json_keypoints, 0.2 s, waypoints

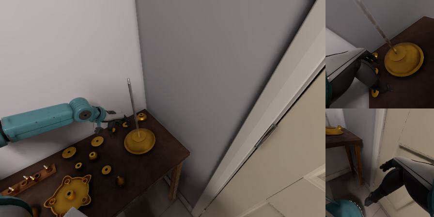R 225 -197 13, 0 52 -86, 100 0 0, 96, tips 15 -12 123, 21 106 124, 4 106 125. L 461 395 79, -1 -3 -100, -97 26 0, 55, tips 15 1 124, 16 -94 125, 6 -44 74. Base. Head 24 42. Camera 155 34 602, 68 30 -67, 41 -91 0
{"right": {"points": [224.7, -258.5, 115.9, 166.9, -196.4, 13.1, 282.9, -196.7, 13.1], "thumb": [15.0, -12.0, 123.1], "index": [21.2, 105.6, 124.3], "middle": [4.0, 106.3, 125.3]}, "left": {"points": [461.7, 398.3, 198.5, 424.5, 404.5, 78.6, 496.7, 384.9, 78.5], "thumb": [15.5, 0.7, 124.1], "index": [15.6, -94.2, 125.1], "middle": [6.2, -44.0, 73.7]}, "base": [0.0, 0.0, 0.000], "head": [0.418, 0.734]}

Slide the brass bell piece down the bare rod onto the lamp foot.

{"right": {"points": [224.8, -258.6, 115.8, 167.0, -196.5, 13.0, 283.0, -196.8, 13.0]}, "left": {"points": [513.2, 405.9, 192.5, 476.6, 414.5, 72.6, 548.5, 393.0, 72.5], "thumb": [15.4, 0.9, 124.0], "index": [15.7, -94.4, 125.0], "middle": [6.2, -43.9, 73.6]}, "base": [-0.1, 0.1, 0.000]}
